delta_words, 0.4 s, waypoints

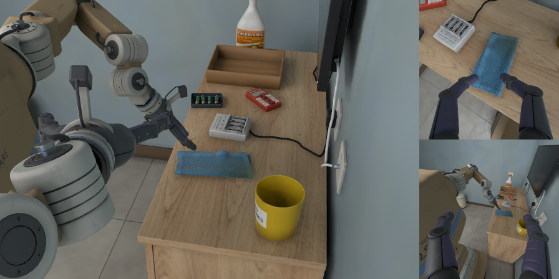R -128 350 519, -5 33 94, 100 2 5, 126, tips 0 -74 146, 0 74 147. L -49 742 1016, 54 82 21, 36 0 -93, 40, tips 0 29 146, 0 -28 146. Camera 1633, 1 59 81, 100 -1 0

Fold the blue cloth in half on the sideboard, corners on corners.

R right 0 tipaway 0 L right 9 up 10 near 19 tipaway 2 tipright 5 open 1t500500500i500500500
